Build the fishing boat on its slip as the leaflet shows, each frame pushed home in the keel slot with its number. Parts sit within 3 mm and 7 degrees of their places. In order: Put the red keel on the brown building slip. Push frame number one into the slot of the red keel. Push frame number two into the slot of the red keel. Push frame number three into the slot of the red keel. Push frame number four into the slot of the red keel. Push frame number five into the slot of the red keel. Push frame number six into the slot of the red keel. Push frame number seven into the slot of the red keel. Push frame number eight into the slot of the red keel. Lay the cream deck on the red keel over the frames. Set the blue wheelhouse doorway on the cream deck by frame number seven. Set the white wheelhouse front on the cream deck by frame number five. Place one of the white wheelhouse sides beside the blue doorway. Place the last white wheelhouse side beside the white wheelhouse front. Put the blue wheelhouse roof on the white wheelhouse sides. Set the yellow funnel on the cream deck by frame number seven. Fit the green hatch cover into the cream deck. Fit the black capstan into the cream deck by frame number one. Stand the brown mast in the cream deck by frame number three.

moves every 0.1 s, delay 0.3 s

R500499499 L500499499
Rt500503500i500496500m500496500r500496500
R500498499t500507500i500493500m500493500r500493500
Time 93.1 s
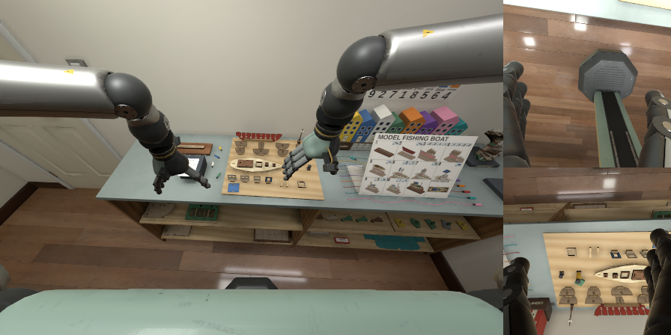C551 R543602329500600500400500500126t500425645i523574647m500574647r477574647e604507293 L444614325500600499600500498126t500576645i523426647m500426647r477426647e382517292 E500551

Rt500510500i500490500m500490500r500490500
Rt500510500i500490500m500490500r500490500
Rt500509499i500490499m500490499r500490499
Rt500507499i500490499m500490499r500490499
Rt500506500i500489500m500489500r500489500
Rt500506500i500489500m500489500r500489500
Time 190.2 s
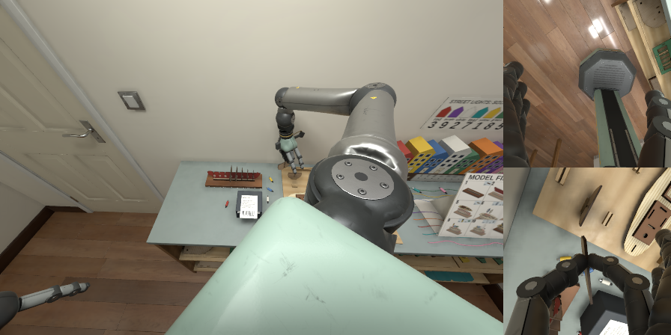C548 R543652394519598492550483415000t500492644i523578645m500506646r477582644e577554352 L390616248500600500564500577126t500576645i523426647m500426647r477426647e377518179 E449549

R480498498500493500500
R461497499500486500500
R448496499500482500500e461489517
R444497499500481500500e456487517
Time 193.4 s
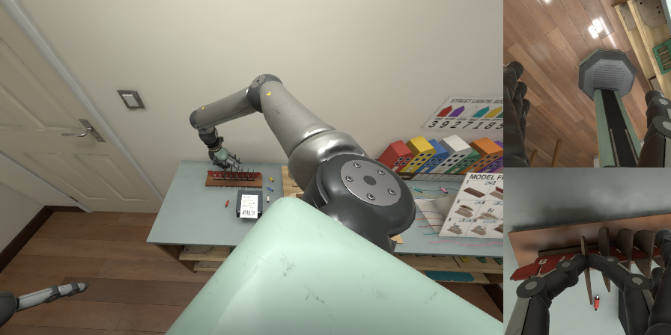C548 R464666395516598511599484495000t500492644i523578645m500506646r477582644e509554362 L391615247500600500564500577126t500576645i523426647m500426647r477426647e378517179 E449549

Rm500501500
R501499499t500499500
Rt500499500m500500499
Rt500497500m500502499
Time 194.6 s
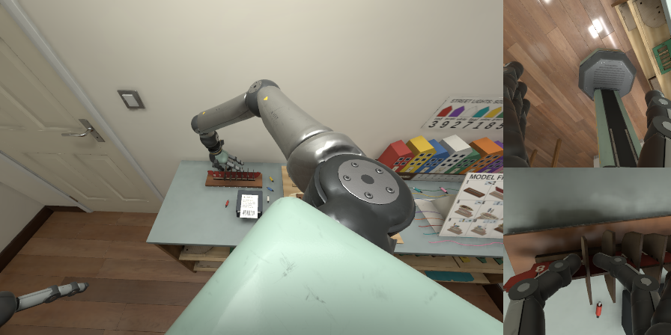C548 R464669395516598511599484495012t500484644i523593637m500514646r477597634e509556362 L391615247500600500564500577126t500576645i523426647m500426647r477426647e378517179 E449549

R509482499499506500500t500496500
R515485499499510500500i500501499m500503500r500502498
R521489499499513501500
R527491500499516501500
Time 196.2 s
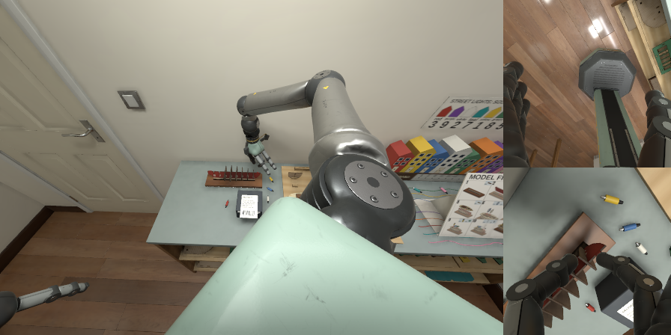C548 R507659395513599494568487428019t500481645i523601630m500518647r477602629e552551363 L391615247501600500564500577126t500576645i523426647m500426647r477426647e378517179 E449549

R543506499499518500500
R541506498499518500500
R538505499499518501500
R536505499499519501500
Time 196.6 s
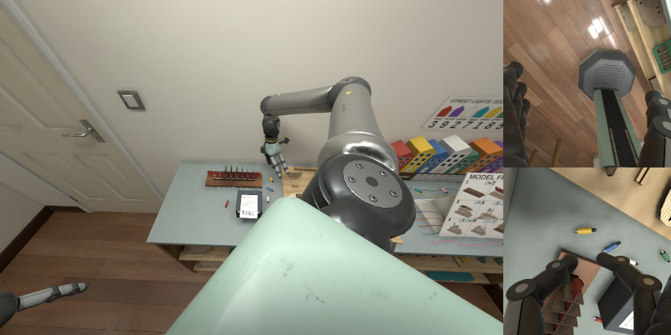C548 R527661396509599489546486412019t500481645i523601630m500518647r477602629e566554358 L390615248500600500564500577126t500576645i523426647m500426647r477426647e378517179 E449549

R532504499499518501500
R527504499499516501500
R522503499499514501500
R517502499500511500500
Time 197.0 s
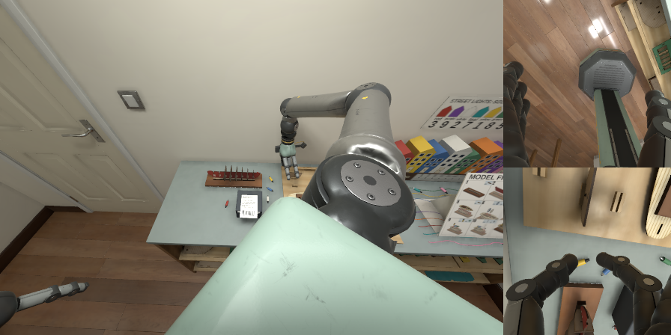C548 R542664396505599486523485404019t500481645i523601630m500518647r477602629e576555353 L390615248500600500564500577126t500576645i523426647m500426647r477426647e378517179 E449549

R511501499500508500500
R506500498
R502499498500501500500
hold
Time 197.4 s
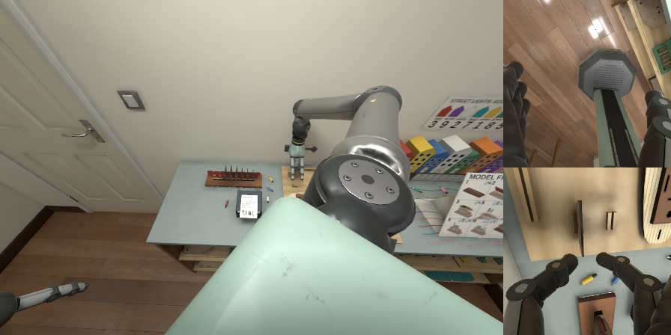C548 R554666396500599483498483401019t500481645i523601630m500518647r477602629e581556350 L390615248500600500564500577126t500576645i523426647m500426647r477426647e377517179 E449549

hold
hold
hold
R500498499
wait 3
R500506499
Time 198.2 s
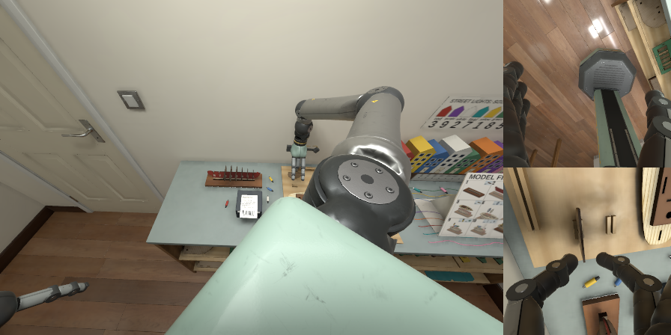C548 R555666396499599483495483402019t500481645i523601630m500518647r477602629e581556350 L390615248500600500564500577126t500576645i523426647m500426647r477426647e378517179 E449549

R499514499501501500500t500502500i500501499m500498500
R500517499t500506500m500494500
R500516498
R500513499t500506500m500494500
R500509499t500506500i500502498m500494500
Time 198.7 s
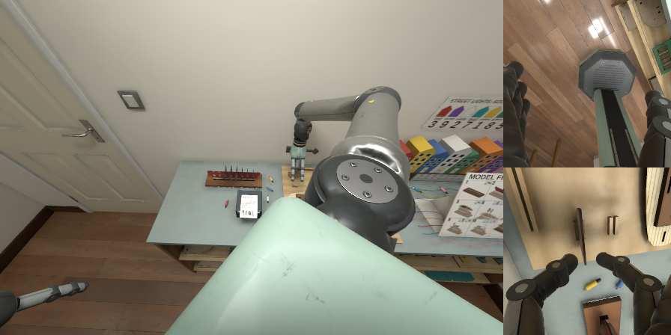C548 R555669396499599484494484402019t500481645i523601630m500517647r477602629e580556351 L390615248500600500564500577126t500576645i523426647m500426647r477426647e378517179 E449549

R501504498t500506500m500494500
Rt500506500m500494500
Rt500502499m500498499
R500499499t500508496i500501499m500486493r500498502
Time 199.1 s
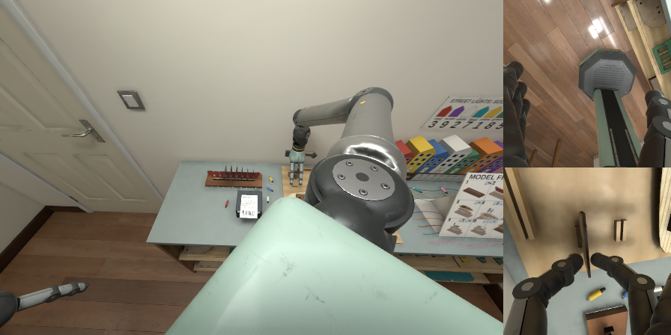C548 R555675396499599484494484402007t500487645i523601631m500512647r477602629e577557352 L390615248500600500564500577126t500576645i523426647m500426647r477426647e378517179 E449549

Rt500516491i500498502m500474484r500495504
Rt500522487i500495504m500467478r500494505
Rt500521488i500493505m500468479r500494505
Ri500493505r500494505
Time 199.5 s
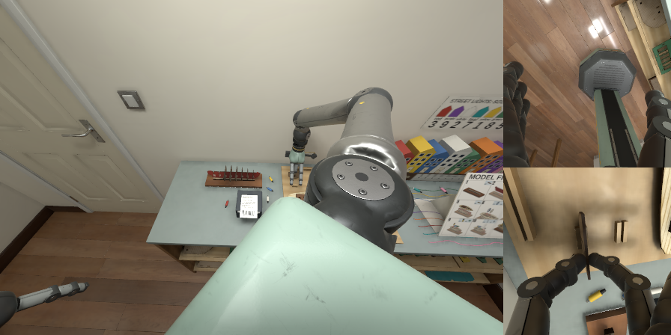C548 R555676396499599484494484402000t500491645i523600632m500507647r477602630e577557352 L390615248500600500564500577126t500576645i523426647m500426647r477426647e378517179 E449549

R500498499i500493505r500493505
R500494499i500493504r500493504
R500490499i500493504r500493504
R500486498r500493504
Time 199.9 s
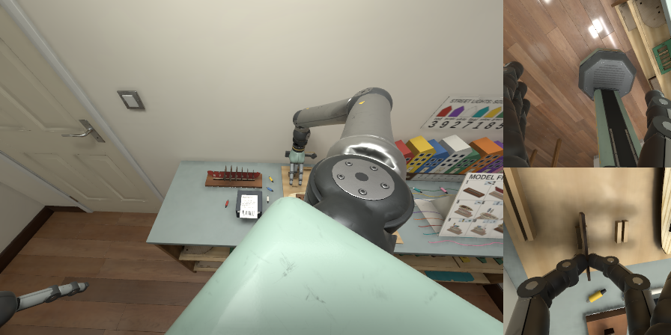C548 R555676396499599484494484402000t500492644i523593637m500506646r477595635e577557352 L390615248500600500564500577126t500576645i523426647m500426647r477426647e378517179 E449549

R499482498500499500500i500494503r500493504
R494480498500496500500r500493504
R487481498500492500500i500495502r500494503
R479482497500488500500i500496502r500495502
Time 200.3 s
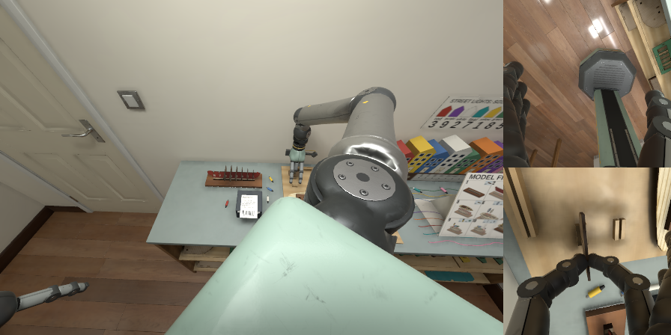C548 R555673396499599484494484401000t500492644i523585642m500506646r477587641e579557351 L390615248500600500564500577126t500576645i523426647m500426647r477426647e378517179 E449549

R474482496500485500500
R469483496500483500500
R465483495500482500500
R462485495499482500500
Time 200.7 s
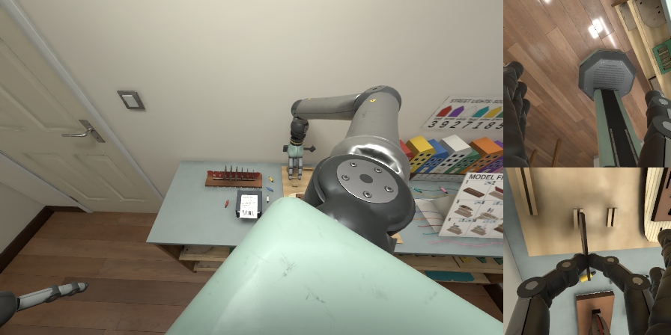C548 R551666396500599484503484401000t500492644i523580644m500506646r477580644e580556351 L390615248500600500564500577126t500576645i523426647m500426647r477426647e377517179 E449549

R458486495499481500500
R456487495500481500500
R454488494500481500500e468493514
R452489494500482500500
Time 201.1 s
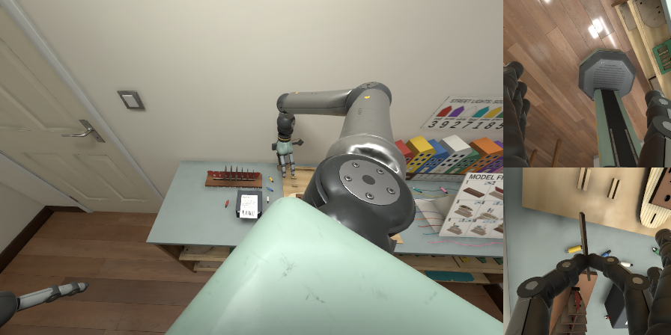C548 R535658394505599485531484406000t500492644i523578645m500506646r477577645e574554354 L390615248500600500564500577126t500576645i523426647m500426647r477426647e378517179 E449549

R451489494500482500500
R451492493500481500500e457493511
R451493494500481500500e453488510
R452494495500482500500
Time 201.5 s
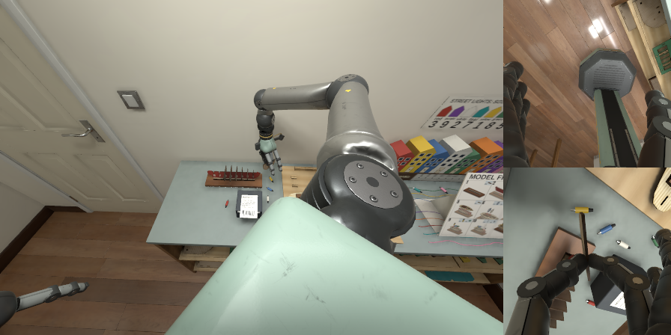C548 R515653392509599486556484419000t500492644i523578645m500506646r477577645e561552360 L390615248500600500564500577126t500576645i523426647m500426647r477426647e378517179 E449549

R452495495500482500500
R453498494500481501500
R455499495501481501500
R458500495501482500500
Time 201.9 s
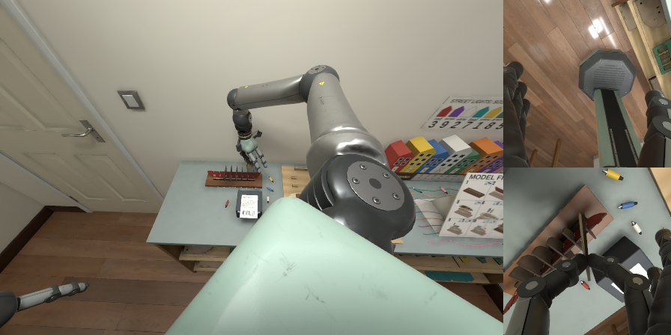C548 R494651390513599489577483438000t500492644i523578645m500506646r477577645e542548365 L391615248500600500564500577126t500576645i523426647m500426647r477426647e378517179 E449549

R461502496500482500500
R465504496500482501500
R469504497500483501500
R474505499501485500500
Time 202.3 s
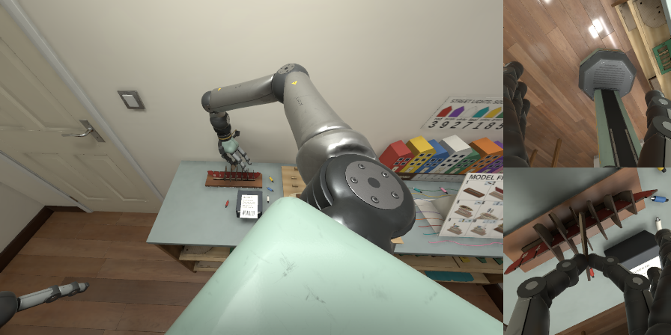C548 R474651389515599493591483462000t500492644i523578645m500506646r477577645e523548365 L391615247500600500564500577126t500576645i523426647m500426647r477426647e378517179 E449549

R480506499501487500500
R487505499500491500500
R493503499500495501500
R497501500
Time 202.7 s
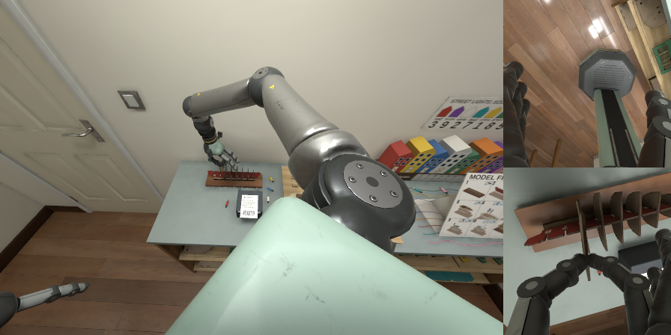C548 R461653388516599496597484484000t500492644i523578645m500506646r477577645e509549362 L391616247500600500564500577126t500576645i523426647m500426647r477426647e378517179 E449549

hold
R501499499
hold
hold
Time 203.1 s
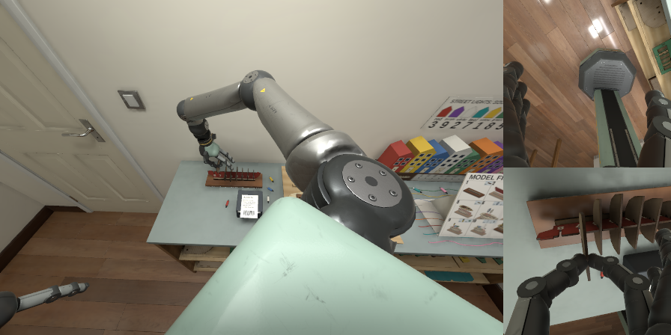C548 R456655388516599499599484496000t500492644i523578645m500506646r477577645e504550361 L391616247501600500564500577126t500576645i523426647m500426647r477426647e378517179 E449549

hold
hold
R502500499
hold
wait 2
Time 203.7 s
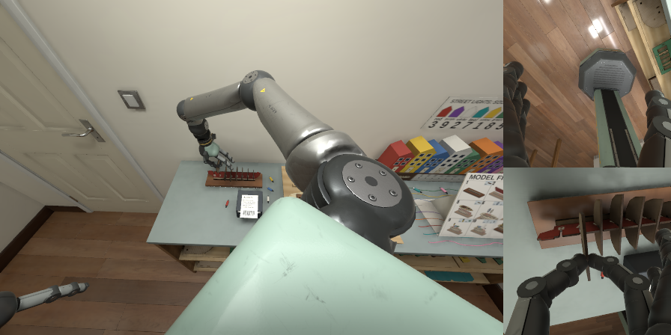C548 R456655388516599499599484496000t500492644i523578645m500506646r477577645e504550361 L391616247501600500564500577126t500576645i523426647m500426647r477426647e378517179 E449549

R501503498
R501508498500499501500
R501513499
R502515499500500501500
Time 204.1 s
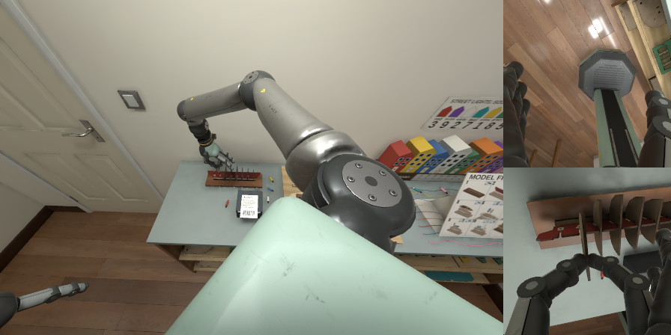C548 R456656388516599499599484496000t500492644i523578645m500506646r477577645e504550361 L391615247500600500564500577126t500576645i523426647m500426647r477426647e378517179 E449549

R501519499
R501521499
R501519499
R501514499t500515492m500475486
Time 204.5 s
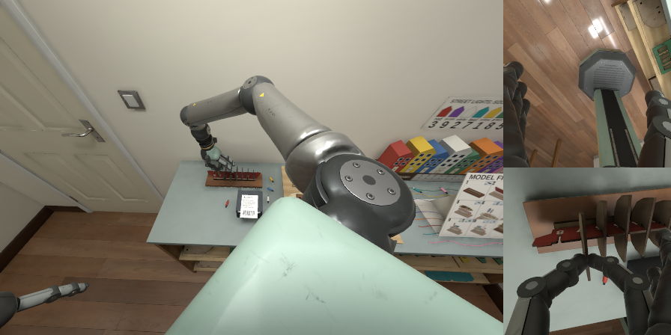C548 R456662388515599498599485496000t500492644i523578645m500506646r477577645e504553361 L391615247500600500564500577126t500576645i523426647m500426647r477426647e378517179 E449549

R501506499t500505498m500491496
Rt500499500m500500501
Rm500501500
Rt500500499
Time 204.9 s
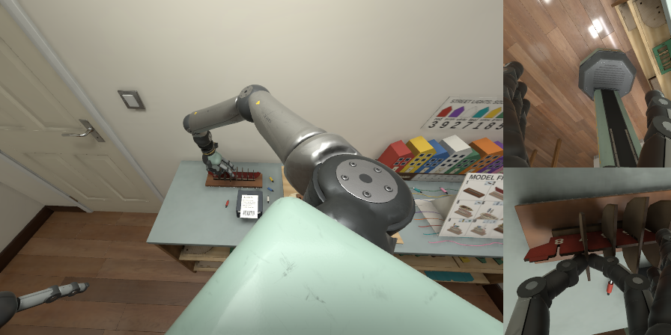C548 R456670388515599498599485496000t500492644i523578645m500506646r477577645e502558359 L391616247501600500564500577126t500576645i523426647m500426647r477426647e378517179 E449549

Rt500500499m500500499
Rt500497499m500502499
Rt500494500i500508496m500505499r500508496
Rt500493501i500514492m500506500r500514492
